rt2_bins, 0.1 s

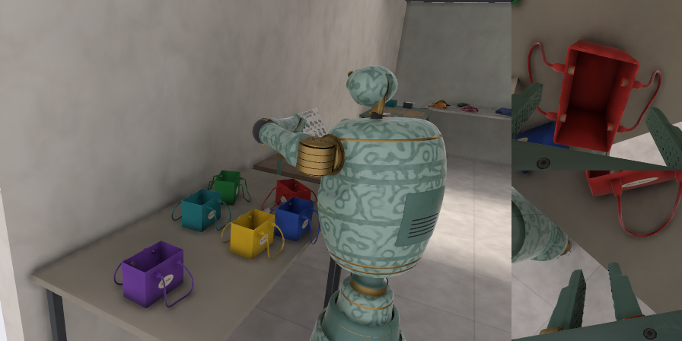R 398 -169 163, 1 16 -99, 100 -9 0, 25. L 527 -39 166, 0 1 -100, -13 -99 -1, 110. Base. Camera -738 973 688, 80 -52 -31, -53 -85 6

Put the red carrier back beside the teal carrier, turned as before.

0 128 128 128 128 128 128 196 120 128 121 128 128 128 0 128 128 128
